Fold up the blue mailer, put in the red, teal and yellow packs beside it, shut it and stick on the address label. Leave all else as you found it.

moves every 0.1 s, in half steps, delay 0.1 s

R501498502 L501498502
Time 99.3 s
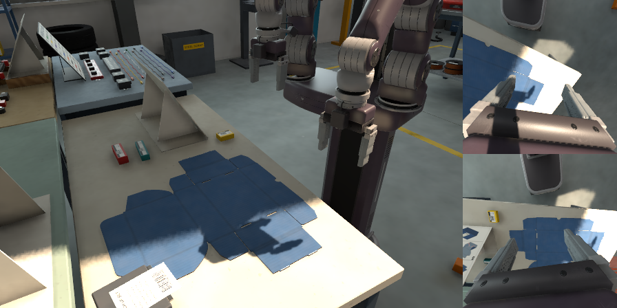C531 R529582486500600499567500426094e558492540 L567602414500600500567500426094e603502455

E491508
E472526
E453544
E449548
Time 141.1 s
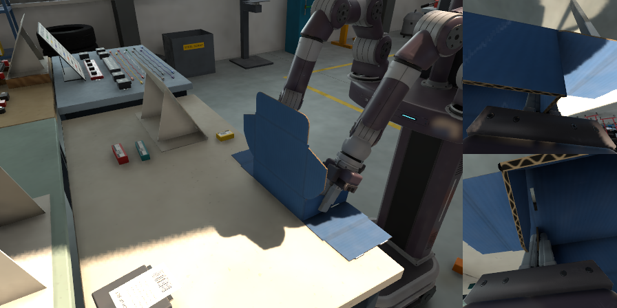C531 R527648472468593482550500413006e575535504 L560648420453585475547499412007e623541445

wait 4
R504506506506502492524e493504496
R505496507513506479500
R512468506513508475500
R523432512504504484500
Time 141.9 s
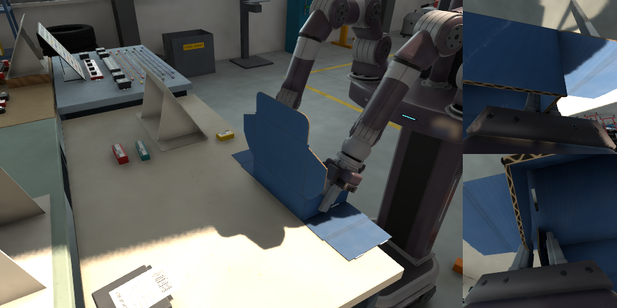C531 R527648473473595486548501412030e573534503 L560648420453585475547499412007e623541445

R520418526492500489480
R501442547479502489500
R479466559467502486500
R463482569457502483500
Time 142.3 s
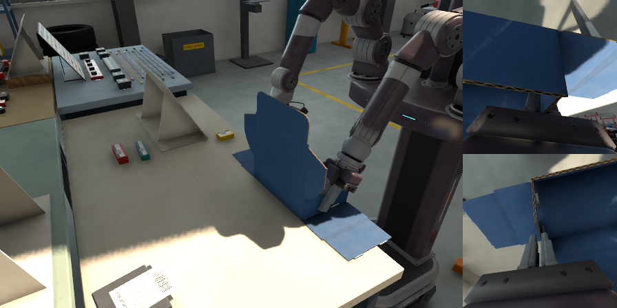C531 R530634478483597481546491412010e575522510 L560648420453585475547500412007e623541445

R456488574451502482490
R450494580450502484500
R447502587454502485500 L502504501502500501500
R449522593469502491500 L502504501507500504500
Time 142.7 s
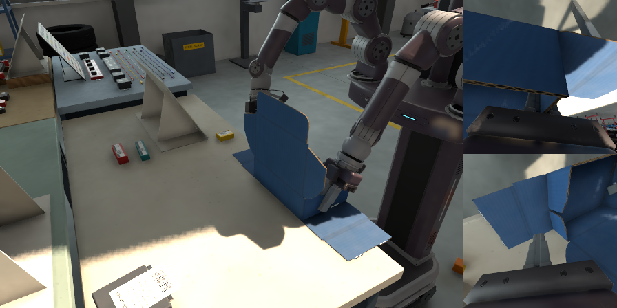C531 R521631494494586450541457420000e567527531 L560648420453585475547500412007e623541445

R455544589484502496500 L503504499511500505500
R473568558 L503504499511500505500
R492582521 L503504499509500505500
R508558488
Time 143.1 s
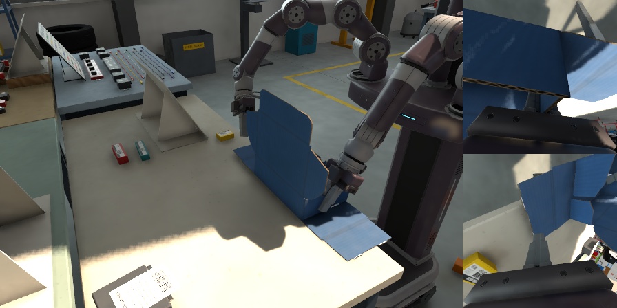C531 R511640512498577436538442428000e557543546 L560648420451585480547506412007e628544445

R518522469 L503504499502502501500
R521500468e522506478 L500504500495502497500
R516490477501498498515e523504485 L500504504488502494500e478494500
R512482486502496496500 L498504508488502494505
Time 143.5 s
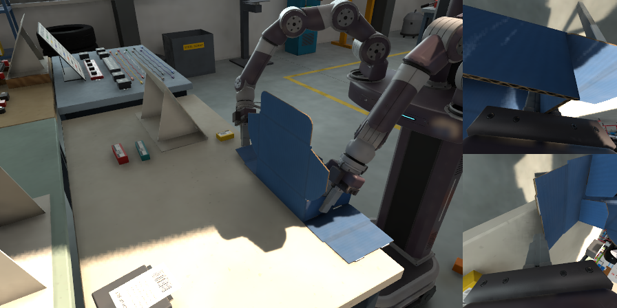C531 R513647509496578437538443427000e557548544 L560648419451585479547505412007e628543445

R511476488503496495535 L499502506488500494500
R513478487504494493500 L498502504
R513478487505494491515
R514470480504494493500 L500502500494496499500
